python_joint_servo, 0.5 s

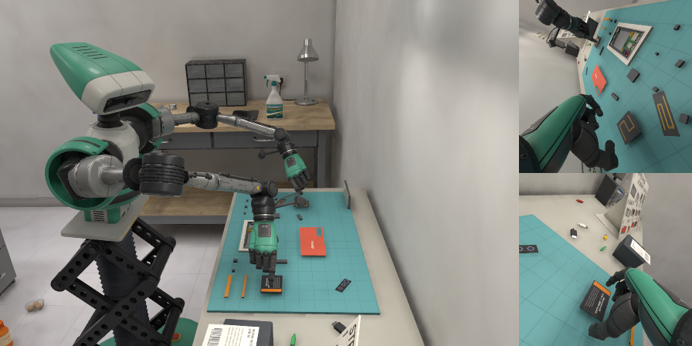R joints 113 30 -127 90 83 -93 145, 526 -242 52, 0 -1 -100, 3 -100 1, 54, tips 15 0 124, 15 94 125, 6 44 75, -10 41 66, -21 39 60. L joints 91 51 -95 76 122 -46 -90, 625 212 69, 44 0 -90, 0 100 0, 31, tips 16 -15 108, 16 -79 109, 6 -43 74, -10 -40 66, -21 -39 59. Torso joints 261. Base. Camera 583 -1165 752, -8 91 -40, 100 6 -4
right.servo_j([1.970, 0.528, -2.216, 1.572, 1.441, -1.615, 2.523])
right.gripper.move(0.054)
right.move_thumb(0.015, 0.000, 0.124)
right.move_index(0.015, 0.094, 0.125)
right.move_middle(0.006, 0.044, 0.075)
right.move_ring(-0.010, 0.041, 0.066)
right.move_little(-0.021, 0.039, 0.060)
left.servo_j([1.587, 0.881, -1.666, 1.319, 2.133, -0.808, -1.565])
left.gripper.move(0.031)
left.move_thumb(0.016, -0.015, 0.108)
left.move_index(0.016, -0.079, 0.109)
left.move_middle(0.006, -0.043, 0.074)
left.move_ring(-0.010, -0.040, 0.066)
left.move_little(-0.021, -0.039, 0.059)
torso.move(0.261)
base.move(0.000, 0.000, 0.000)

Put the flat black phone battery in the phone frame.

right.servo_j([1.926, 0.561, -2.189, 1.541, 1.413, -1.615, 2.513])
right.move_thumb(0.016, 0.001, 0.124)
right.move_index(0.015, 0.093, 0.126)
right.move_middle(0.007, 0.044, 0.075)
right.move_ring(-0.010, 0.040, 0.066)
right.move_little(-0.021, 0.040, 0.060)
left.servo_j([1.587, 0.881, -1.666, 1.318, 2.134, -0.809, -1.565])
left.move_thumb(0.015, -0.015, 0.109)
left.move_ring(-0.010, -0.041, 0.067)
left.move_little(-0.022, -0.039, 0.059)
